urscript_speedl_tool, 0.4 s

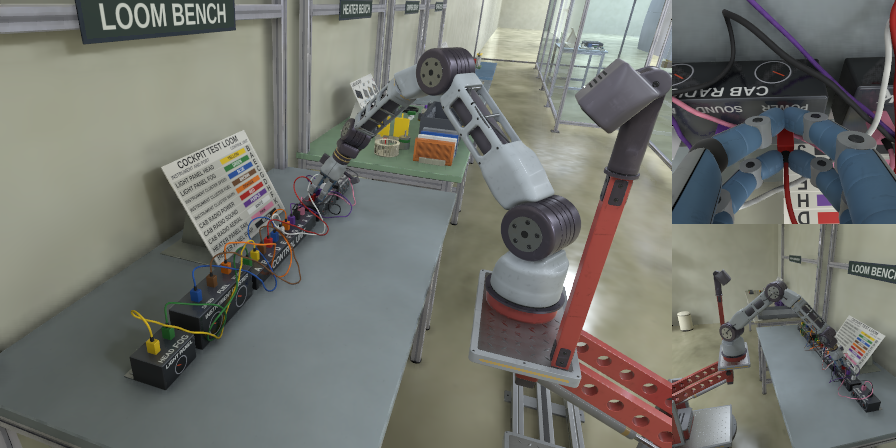R -36 594 1441, -46 87 16, -33 0 -94, 0, tips 18 -5 147, 18 6 148, -18 10 146, -18 -8 146. Base. Camera 679, 2 44 90, 100 -4 0

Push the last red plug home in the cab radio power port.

speedl(in_tool([-0.013, 0.003, 0.008, 0.00, 0.00, 0.00]), a=5)
rq_move(255)
set_thumb([0.000, 0.000, 0.000])
set_index([0.000, 0.000, 0.000])
set_middle([0.000, 0.000, 0.000])
set_ring([0.000, 0.000, 0.000])
set_base([0.000, 0.000, 0.000])
